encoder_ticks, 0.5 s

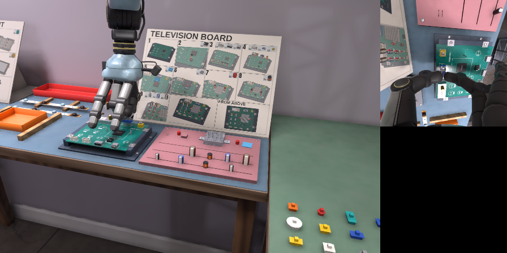R joints 41 55 42 100 -45 54 -152, 688 -129 43, -16 0 -99, -98 9 16, 1, tips 0 -14 158, 30 118 162, 0 10 160, -30 118 163. Torso joints 526. Camera -27 -426 379, 89 14 -43, 16 -99 2
2512,2676,2531,3182,1538,2667,322,1,0,-14,158,30,118,162,0,10,160,-30,118,163,526

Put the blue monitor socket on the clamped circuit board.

2512,2678,2530,3182,1537,2664,323,0,0,-13,158,30,118,162,0,9,159,-30,118,163,526
